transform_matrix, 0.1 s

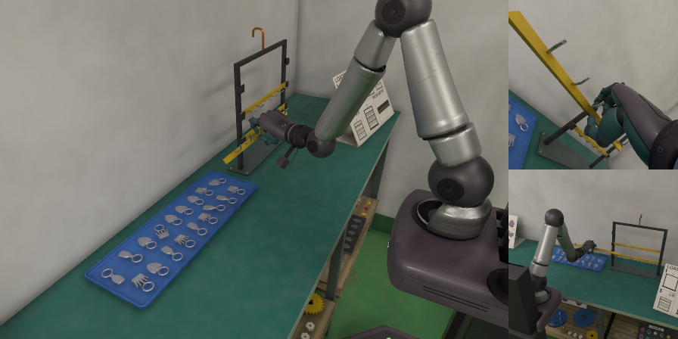R 591 -140 1010, 64 -43 -63, 71 2 71, 4, tips 19 32 107, 19 59 108, 6 45 62, -10 43 56, -22 42 51. Base. Camera 148 719 1496, 40 -74 -54, -89 -46 -1
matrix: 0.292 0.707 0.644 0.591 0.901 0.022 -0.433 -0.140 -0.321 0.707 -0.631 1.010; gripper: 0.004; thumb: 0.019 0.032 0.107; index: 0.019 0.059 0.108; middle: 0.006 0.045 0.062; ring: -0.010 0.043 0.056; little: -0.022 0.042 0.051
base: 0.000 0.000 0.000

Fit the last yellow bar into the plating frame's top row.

matrix: 0.324 0.605 0.727 0.596 0.906 0.024 -0.424 -0.200 -0.274 0.796 -0.540 1.039; gripper: 0.000; thumb: 0.019 0.047 0.098; index: 0.021 0.043 0.098; ring: -0.011 0.042 0.056; little: -0.021 0.041 0.051
